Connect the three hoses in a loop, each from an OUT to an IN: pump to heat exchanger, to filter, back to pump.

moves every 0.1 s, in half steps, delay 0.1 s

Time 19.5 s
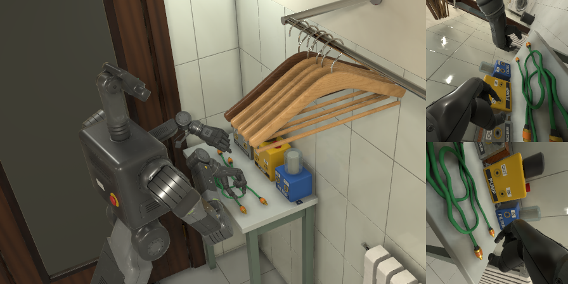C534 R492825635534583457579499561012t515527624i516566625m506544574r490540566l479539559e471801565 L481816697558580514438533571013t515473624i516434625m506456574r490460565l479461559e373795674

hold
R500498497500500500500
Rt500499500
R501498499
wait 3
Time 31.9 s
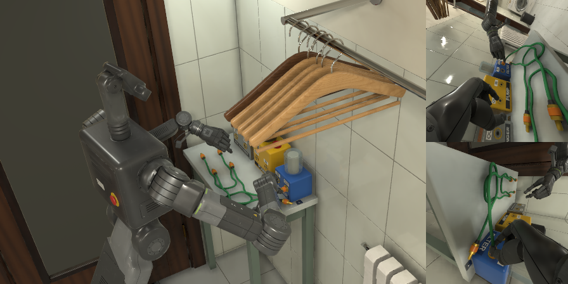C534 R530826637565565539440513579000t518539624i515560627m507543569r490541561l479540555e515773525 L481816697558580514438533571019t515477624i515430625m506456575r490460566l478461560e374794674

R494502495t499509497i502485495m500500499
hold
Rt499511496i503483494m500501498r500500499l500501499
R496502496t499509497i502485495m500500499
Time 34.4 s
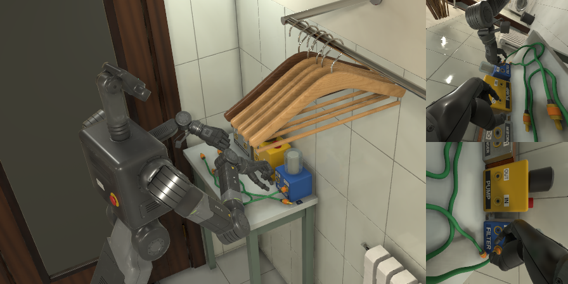C534 R521824644556576466551501586011t515528624i515565625m506544574r490540566l479539559e485797560 L481816697558580514438533571019t515477624i515430625m506456575r490460566l478461560e373795674

R500500503501512501500
hold
hold
hold
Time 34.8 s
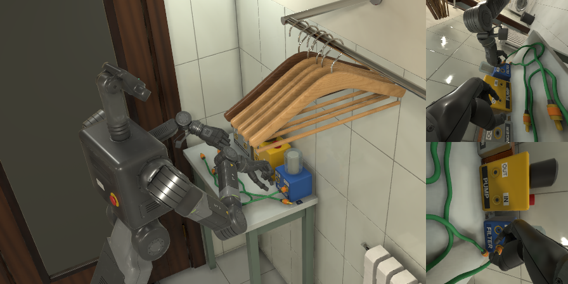C534 R520825645552576463558500582011t515528624i515565625m506544574r490540566l479539559e483796565 L481816697558580514438533571019t515477624i515430625m506456575r490460566l478461560e373795674

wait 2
R500512497
R500526497500502500500
R500544497500506500500
R499550499
R499550499
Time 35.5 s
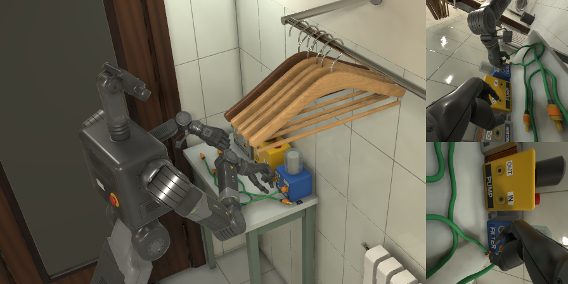C534 R521829645552576462559500581011t515529624i515565625m506544574r490540566l479539559e482797565 L481816697558580514438533571019t515477624i515430625m506456575r490460566l478461560e373795674

R500540497
R500526497
R499514499
R499506499
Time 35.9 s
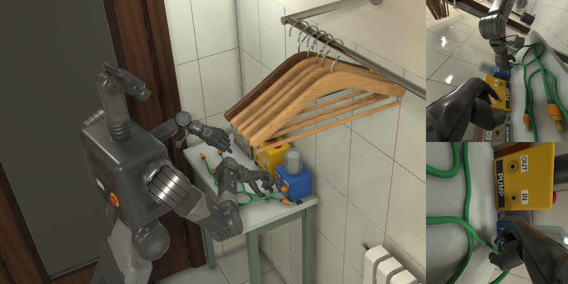C534 R520838645552576461560500580011t515528624i515565625m506544574r490540566l479539559e479798565 L481816697558580514438533571019t515477624i515430625m506456575r490460566l478461560e373795674

hold
R500498497
hold
R500498497500502500500
R500498497
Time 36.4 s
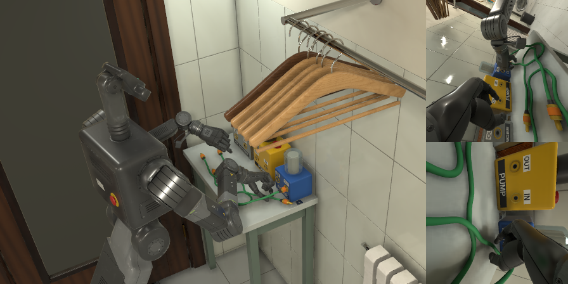C534 R520839645552576461560500580011t515528624i515565625m506544574r490540566l479539559e479798565 L481816697558580514438533571019t515477624i515430625m506456575r490460566l478461560e373795674

hold
Rt500505500i500496500
hold
Ri500495500
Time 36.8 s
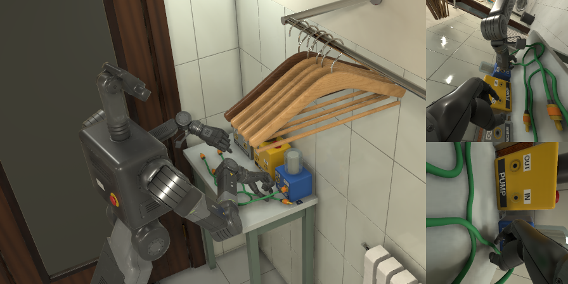C534 R520839645551576461560500580008t515531624i515563625m506544574r490540566l479539559e479798565 L481816697558580514438533571019t515477624i515430625m506456575r490460566l478461560e373795674

Rt500504500i500495500
Rt500504500i500495500
Rt500504500i501495500
Rt500504500i501495500
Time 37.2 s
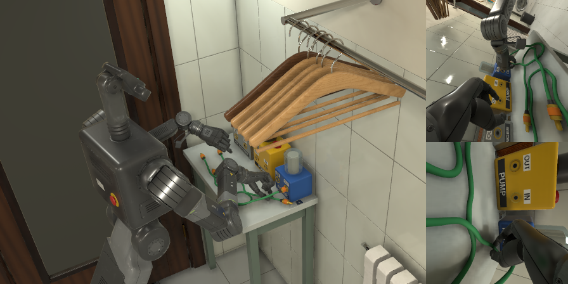C534 R520839645551576461560500580000t515535624i516558626m506544574r490540566l479539559e479798565 L481816697558580514438533571019t515477624i515430625m506456575r490460566l478461560e373795674

Rt500505500i501494500
Rt500506499i501493499
Rt500508499i501492498
Rt500507498i501495498
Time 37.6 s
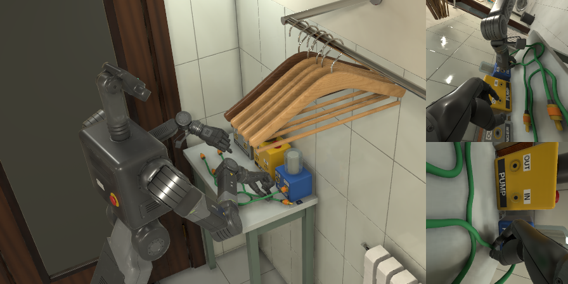C534 R520839645551576461560500580000t515535626i516555627m506544574r490540566l479539559e479798565 L481816697558580514438533571019t515477624i515430625m506456575r490460566l478461560e373795674

Rt501517494i503483494m500500498r500500498l500500499
Rt503528488i505472487m500500497r500500497l500500497
Rt504535483i507464481m500500497
Rm500500497r500500497l501500497
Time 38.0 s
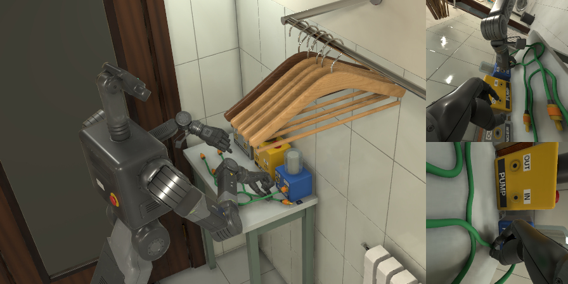C534 R520839645551576461560500580000t516536625i517555627m506544572r490540564l479539557e479798565 L481816697558580514438533571019t515477624i515430625m506456575r490460566l478461560e373795674

Ri507465482m500500497r500500497l501501498
Rm500500497l501501498
Rm500500497r500500497l500500498
Rm500500497l500500498
Rm500500497r500500497l500500498
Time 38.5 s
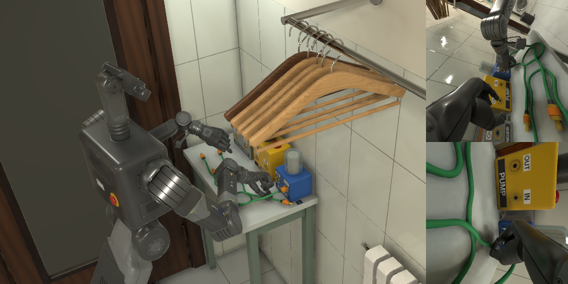C534 R520839645551576461560500580000t515536625i516555626m506544568r491540561l479540554e479798565 L481816697558580514438533571019t515477624i515430625m506456575r490460566l478461560e373795674

R494494500500494500500m500500497l500501498
R485490505500486500500m500500497r499501498e511500488
R471488511501472501500m500501498l500501499
R461490516501460501500m500501498
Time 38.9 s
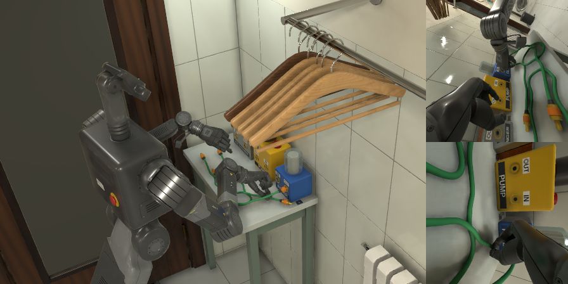C534 R519838645553576463557501582000t515536625i516554626m506544564r490540558l479541552e480798564 L481816697558580514438533571019t515477624i515430625m506456575r490460566l478461560e373795674

R456494519500454500500r500501499l500501499
R453498520501452499500
R456502519500454500500r500501499
R461506516501458501500r500502499
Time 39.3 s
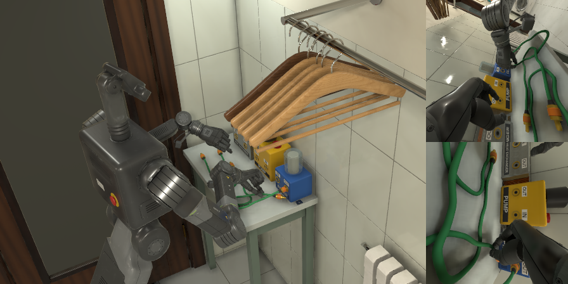C534 R512837650561576479532500595000t515536625i516554626m506545563r490541557l478542551e482799559 L481816697558580514438533571019t515477624i515430625m506456575r490460566l478461560e373795674

R472506513501468501500
R481506507500478500500
R489504503500488500500
hold
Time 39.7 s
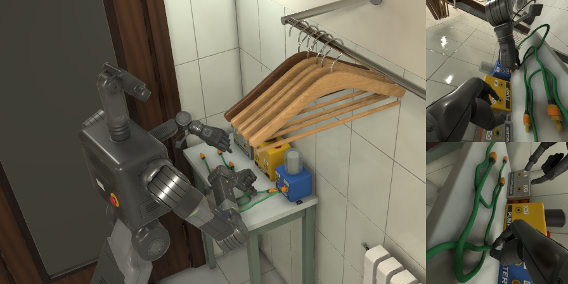C534 R506838654564576494509500600000t515536625i516555626m506545562r490543556l478542551e484799555 L481816697558580514438533571019t515477624i515430625m506456575r490460566l478461560e373795674

hold
hold
Rt504534484i507467483 L492498515
Rt502521491i504481491m500499504r500499502l501499502 L482498535
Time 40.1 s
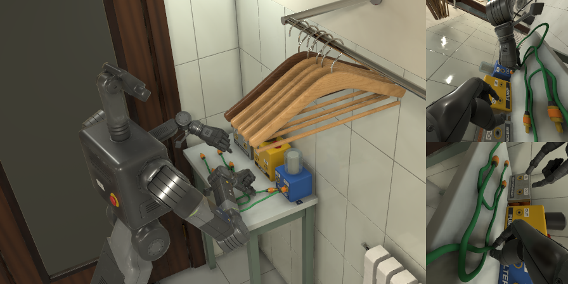C534 R505839654564576496507500600000t515536625i516555626m506545562r490543556l478542551e485799554 L481816697558580514438533571019t515477624i515430625m506456575r490460566l478461560e373795674

R499498499t500500498i500503498m500499508r500499504l501498505 L471496560
R499494499t500488499i499517500r500498509l501497506 L466496571
R499484499t500485500i499516499r500498507l500499506 L466496571
R501472499t500485500i499514499m500500502 L470496557
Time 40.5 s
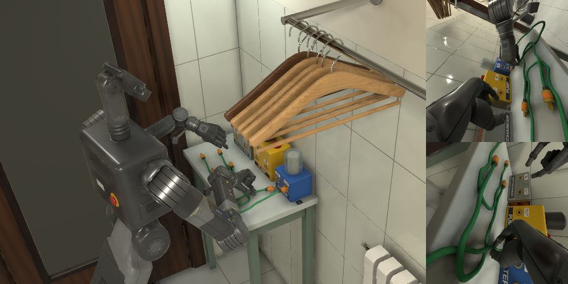C534 R505839654564577496507500600002t515534624i516559625m506544569r490541561l479540555e485799554 L476816707558580514438533571019t515477624i515430625m506456575r490460566l478461560e373792677

R507454498500498500500t500495500i500504499m500500502r500500502l500500502 L479498538
R514444496500494503500m500500502l500500501 L487496523
R534446495500484508500t500502500i500498500m500500502r500500501e550470486 L493496510
R554458494499474513500m500500502l500500501
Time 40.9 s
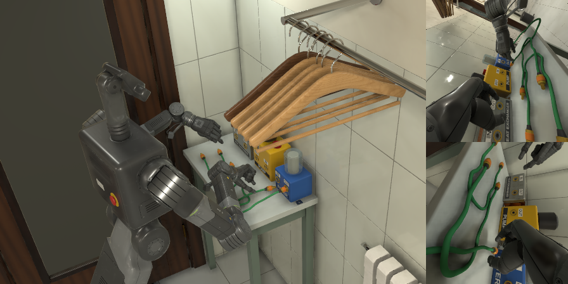C534 R506831654564577497505500600021t515522624i515572625m506544572r490540565l479539559e487798554 L471816717558580514438533571019t515477624i515430625m506456575r490460566l478461560e373790680

R561472495499472513500 L501498499
R551482497499474513500
R535490497500482508500m500500501
R524492497500488506500
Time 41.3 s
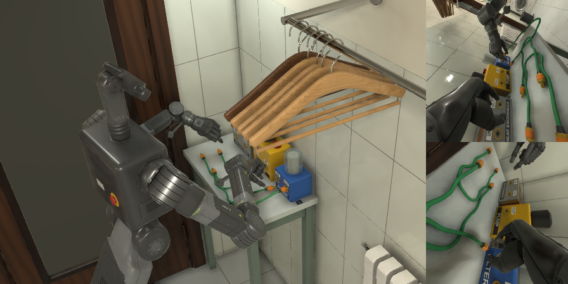C534 R515826654557582506488501599019t515523624i515571625m506544574r490540566l478539560e499790550 L471816717558580514438533571019t515477624i515430625m506456575r490460566l478461560e373789680

hold
hold
R500498497
hold
hold
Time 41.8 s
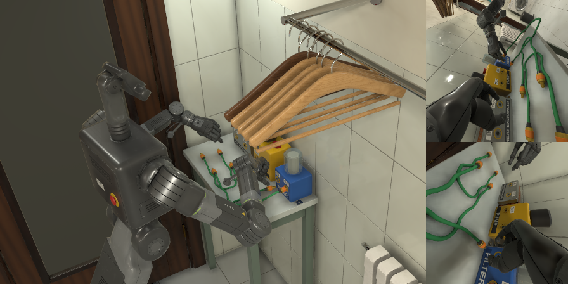C534 R518825654555583509483500599019t515523624i515571625m506544574r490540566l478539560e502788549 L471816717558580514438533571019t515477624i515430625m506456575r490460566l478461560e373789680

R497514500501488499500t500504500i500497500
R495532503501476499500
R493552505501468499500t500504500
R492558506503470497500t500504500i500497500
R493552505501478499500t500504500
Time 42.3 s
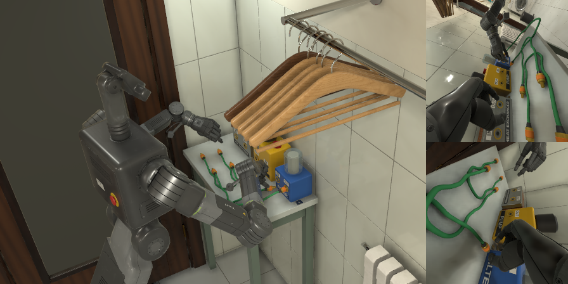C534 R518831655554583516471500596014t515527624i515568625m506544574r490540566l478539560e503787547 L471816717558580514438533571019t515477624i515430625m506456575r490460566l478461560e373789680

R496538502501488499500t500504500i500497500
R497518500t500504500i500497500
R500508497500498500500t500503500i500497500
R500500497t500504500i500497500
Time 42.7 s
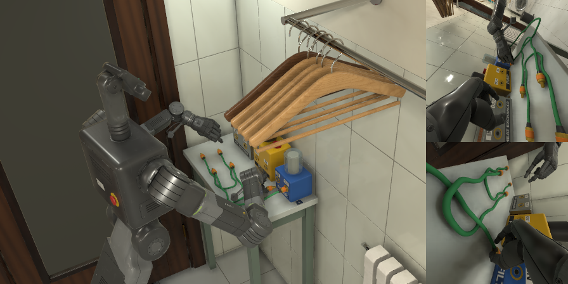C534 R517839657553582523461500592008t515531624i515565625m506544574r490540566l478539560e502788547 L471816717558580514438533571019t515477624i515430625m506456575r490460566l478461560e373789680

Rt500504500i500497500
Ri500497500
Rt500504500i500497500
Rt500504500i500496500
